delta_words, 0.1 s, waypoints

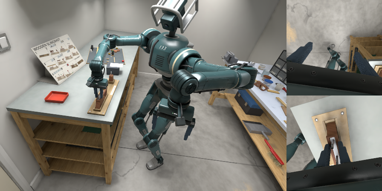R -221 598 785, 1 100 0, -100 1 8, 22. L 143 422 377, 1 100 0, -94 1 34, 110. Base. Camera 690, 6 58 81, 99 -10 0

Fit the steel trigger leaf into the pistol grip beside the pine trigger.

R up 18 tipaway 0 L right 0 cw 1 B500499500
